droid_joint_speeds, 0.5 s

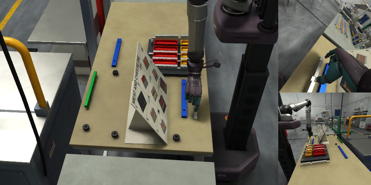R joints -52 71 -4 120 -36 -47 -5, 228 310 912, 0 -1 -100, 0 100 -1, 51, tips 15 2 125, 15 92 125, 7 43 74, -10 40 66, -21 39 60. Torso joints 932. Base. Camera 363 1426 2058, 9 -71 -70, -100 -9 -3

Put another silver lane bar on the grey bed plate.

[-0.01, 0.13, 0.00, -0.08, 0.02, -0.05, 0.00, 0.47, 0.000, 0.000, 0.000, 0.000, 0.000, 0.000, 0.000, 0.000, 0.000, 0.000, 0.000, 0.000, 0.000, 0.000, 0.000, -0.004, 0.000, 0.000, 0.000]
